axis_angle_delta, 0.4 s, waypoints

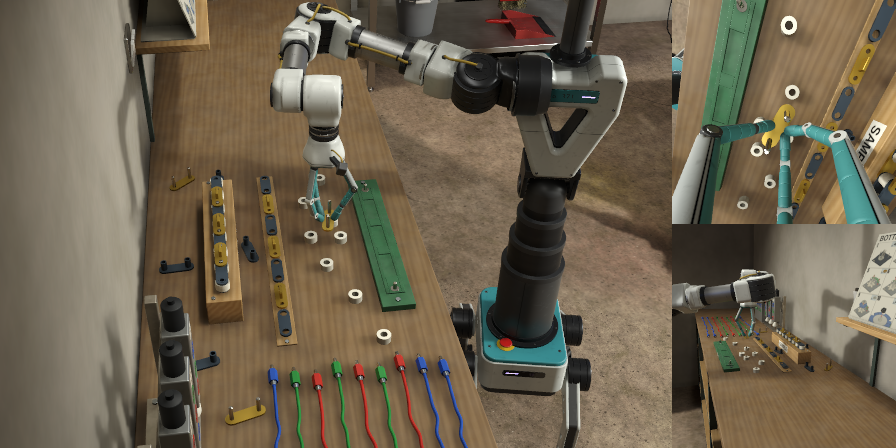R 302 -520 103, -1 -1 -100, 4 -100 1, 9, tips 0 -21 199, 4 4 199, -4 4 199. Base. Camera 1722 -352 1185, -79 -8 -61, -10 100 0

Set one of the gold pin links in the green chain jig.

position: 3.8 11.4 -4.4; rotation: 0.07 -0.01 1.00 10.3; gripper: 1.1; thumb: 0.0 1.4 -0.4; index: -1.6 -1.1 -0.8; middle: 1.5 -1.1 -0.8
base: 0.0 0.0 0.0
